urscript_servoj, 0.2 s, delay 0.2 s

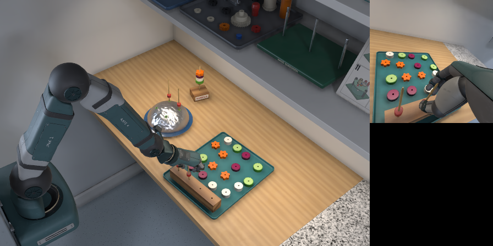R joints 13 22 131 -14 31, 545 -85 116, 19 27 -94, 79 -61 -1, 24, tips 15 27 124, 21 66 125, 4 66 125. Torso joints 676. Camera -37 -920 1316, 40 59 -70, 82 -57 -1
servoj([0.2338, 0.3894, 2.2852, -0.2382, 0.5335])
rq_move(192)
set_thumb([0.015, 0.027, 0.124])
set_index([0.021, 0.066, 0.125])
set_middle([0.004, 0.066, 0.125])
set_torso([0.676])

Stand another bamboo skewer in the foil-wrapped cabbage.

servoj([0.2337, 0.4891, 2.2825, -0.3351, 0.5402])
set_thumb([0.016, 0.027, 0.124])
set_middle([0.004, 0.067, 0.125])
